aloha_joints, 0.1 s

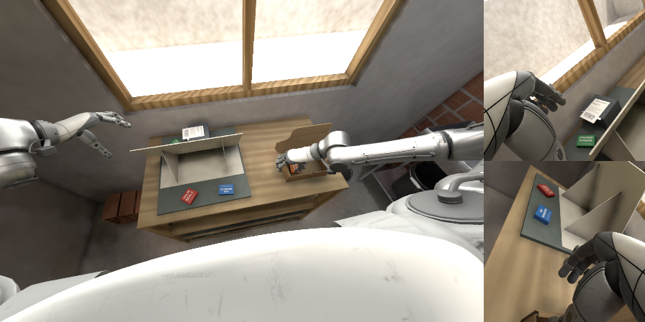R joints 38 82 -85 126 60 -15 -11, 430 -289 890, 4 5 -100, 35 93 6, 55, tips 13 15 134, 24 85 135, 7 86 135, -12 87 132. L joints 54 100 -83 130 35 -9 62, 543 331 1114, 14 -27 -95, -86 44 -25, 100, tips 9 7 134, 25 -109 136, 6 -109 135, -11 -110 132. Torso joints 852. Base. Head -11 58. Camera 123 -12 1536, 52 -10 -85, -19 -98 0
[0.941, 1.737, -1.442, 2.263, 0.615, -0.157, 1.074, 0.96, 0.009, 0.007, 0.134, 0.025, -0.109, 0.136, 0.006, -0.109, 0.135, -0.011, -0.110, 0.132, 0.665, 1.425, -1.479, 2.203, 1.056, -0.263, -0.187, 0.53, 0.013, 0.015, 0.134, 0.024, 0.085, 0.135, 0.007, 0.086, 0.135, -0.012, 0.087, 0.132, 0.852, 0.000, 0.000, 0.000, -0.191, 1.012]

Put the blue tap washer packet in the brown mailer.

[0.941, 1.737, -1.442, 2.262, 0.615, -0.156, 1.074, 0.96, 0.009, 0.007, 0.134, 0.025, -0.109, 0.136, 0.006, -0.110, 0.135, -0.011, -0.110, 0.132, 0.377, 1.338, -1.209, 2.253, 0.631, -0.431, 0.198, 0.53, 0.012, 0.015, 0.134, 0.024, 0.086, 0.135, 0.007, 0.086, 0.135, -0.012, 0.087, 0.132, 0.852, 0.000, 0.000, 0.000, -0.191, 1.012]
